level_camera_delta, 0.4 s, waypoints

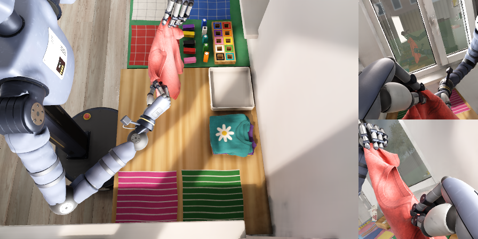R -80 925 517, -15 13 98, 90 -39 19, 0, tips 12 42 124, 22 49 125, 2 48 126, -13 47 122, -28 49 110. L -34 734 636, -36 78 -51, -7 52 85, 0, tips 14 -44 125, 23 -52 126, 2 -52 127, -13 -47 122, -28 -49 109. Base. Camera 1985, 1 93 37, 100 -1 0

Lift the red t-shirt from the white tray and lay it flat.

R519485487486484492500t507530484i496481491m503490494r500500500l500500500 L509506504501481502500t506463482i495521490m503513493r500500500l500499500 B500500500
